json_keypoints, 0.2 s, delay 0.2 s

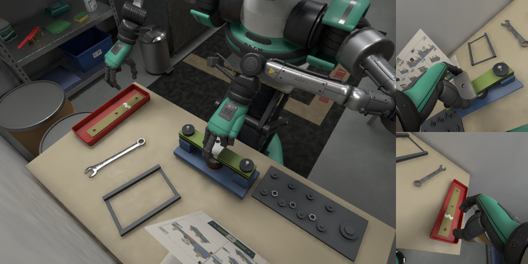R 402 -339 953, -1 1 -100, 98 -20 -1, 54, tips 15 12 125, 24 81 125, 7 81 125, -10 40 66, -22 39 60. L 444 84 987, -1 0 -100, -100 3 1, 76, tips 15 -4 125, 24 -97 127, 6 -94 125, -10 -43 56, -22 -41 51. Base. Camera 772 282 1542, -46 -38 -80, -60 80 -3
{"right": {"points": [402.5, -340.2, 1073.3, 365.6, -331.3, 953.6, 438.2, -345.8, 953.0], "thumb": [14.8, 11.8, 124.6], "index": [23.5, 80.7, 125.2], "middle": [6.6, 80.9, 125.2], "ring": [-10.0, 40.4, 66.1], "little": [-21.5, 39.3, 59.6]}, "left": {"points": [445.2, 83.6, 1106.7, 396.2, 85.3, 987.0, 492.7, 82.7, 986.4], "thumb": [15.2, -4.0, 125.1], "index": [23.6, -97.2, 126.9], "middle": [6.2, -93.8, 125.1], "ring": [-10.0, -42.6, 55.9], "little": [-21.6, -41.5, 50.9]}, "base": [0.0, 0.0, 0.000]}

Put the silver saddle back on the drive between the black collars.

{"right": {"points": [402.4, -340.1, 1073.3, 365.6, -331.3, 953.6, 437.9, -345.7, 953.0], "thumb": [14.9, 12.5, 124.6], "index": [23.5, 80.9, 125.2], "middle": [6.6, 81.0, 125.2], "ring": [-10.1, 40.4, 65.4], "little": [-21.4, 39.4, 59.2]}, "left": {"points": [441.7, 76.3, 1104.4, 400.3, 77.8, 984.7, 481.8, 75.6, 984.2], "thumb": [15.3, -18.4, 124.8], "index": [23.4, -94.7, 127.4], "middle": [6.3, -81.9, 124.3], "ring": [-10.1, -42.8, 55.6], "little": [-21.0, -40.7, 51.7]}, "base": [-0.1, 0.0, 0.000]}
